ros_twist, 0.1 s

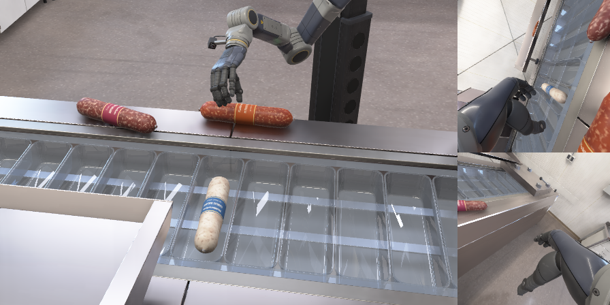R 429 -319 1147, 9 14 -99, 91 -42 2, 96, tips 15 -12 123, 21 106 124, 4 106 125, -13 107 122, -28 104 102. L 545 243 1023, 12 53 -84, -93 -25 -29, 62, tips 15 -9 124, 21 -85 126, 4 -85 126, -13 -86 122, -27 -88 109. Camera 1351 1361 1811, -48 -67 -57, -81 59 -1

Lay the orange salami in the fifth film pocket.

right_twist: {linear: {x: 0.000, y: 0.000, z: 0.000}, angular: {x: 0.00, y: 0.00, z: 0.00}}
right_gripper: {position: 0.096}
right_thumb: {thumb_x: 0.000, thumb_y: 0.000, thumb_z: 0.000}
right_index: {index_x: 0.000, index_y: 0.000, index_z: 0.000}
right_middle: {middle_x: 0.000, middle_y: 0.000, middle_z: 0.000}
right_ring: {ring_x: 0.000, ring_y: 0.000, ring_z: 0.000}
right_little: {little_x: 0.000, little_y: 0.000, little_z: 0.000}
left_twist: {linear: {x: -0.129, y: -0.120, z: -0.011}, angular: {x: -0.12, y: -0.17, z: 0.68}}
left_gripper: {position: 0.062}
left_thumb: {thumb_x: 0.000, thumb_y: 0.000, thumb_z: 0.000}
left_index: {index_x: 0.000, index_y: 0.000, index_z: 0.000}
left_middle: {middle_x: 0.000, middle_y: 0.000, middle_z: 0.000}
left_ring: {ring_x: 0.000, ring_y: 0.000, ring_z: 0.000}
left_little: {little_x: 0.000, little_y: 0.000, little_z: 0.000}
